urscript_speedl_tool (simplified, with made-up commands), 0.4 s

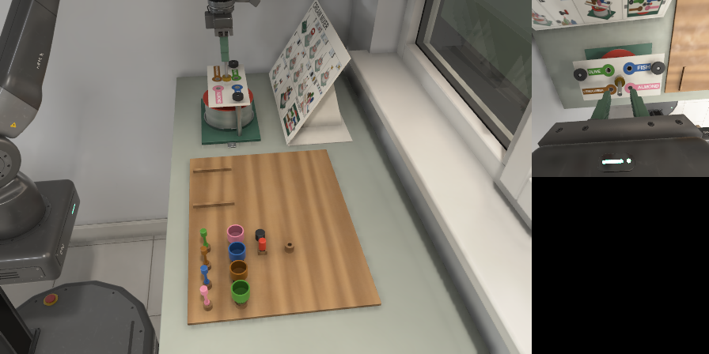R -110 552 1142, 0 100 0, 12 0 -99, 35. Base. Camera 773, 0 66 75, 100 0 0

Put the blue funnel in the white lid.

speedl(in_tool([-0.003, 0.144, -0.038, 0.00, 0.01, 0.19]), a=5)
rq_move(138)
set_base([0.000, 0.000, 0.000])
